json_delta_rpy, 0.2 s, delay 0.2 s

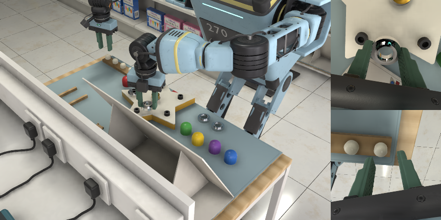R 355 -434 78, 1 0 -100, 30 -95 0, 34. L 497 -22 79, 0 0 -100, -46 89 0, 39. Base. Camera 1117 694 809, -55 -56 -62, -71 71 -1

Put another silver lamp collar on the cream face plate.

{"left": {"position": {"x": 2.4, "y": -5.0, "z": -0.7}, "rotation": {"roll": 0.1, "pitch": 0.1, "yaw": -0.7}, "grip": 0.30}}
